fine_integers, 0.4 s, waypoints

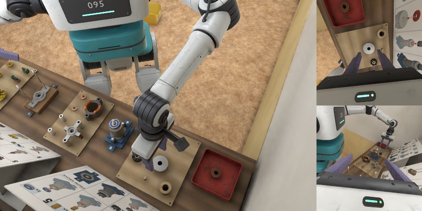R 304 -285 223, 20 91 -36, 98 -17 11, 128. L 566 111 62, 3 -3 -100, 78 -63 4, 63. Camera 842 119 788, -53 3 -85, 14 99 -6
30430,-28461,22338,-15989,-14519,-12093,12800,56593,11125,6165,28007,13387,214,6258

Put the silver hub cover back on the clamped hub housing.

30412,-28467,22345,-15975,-14517,-12095,12800,57418,11906,5381,27594,15012,22,6258
